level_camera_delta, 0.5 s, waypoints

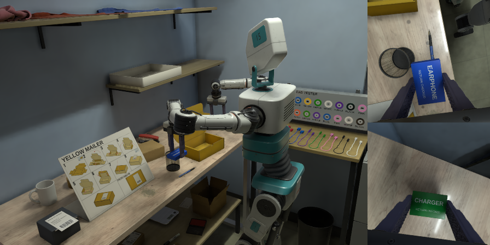R 206 770 2135, 8 98 16, 92 -1 -40, 73. L -72 719 1486, 0 100 0, 75 0 -66, 58. Base. Camera 850, -2 35 94, 100 5 0

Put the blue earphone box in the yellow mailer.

R522482424500431503493 L588501645497502505494 B500500500
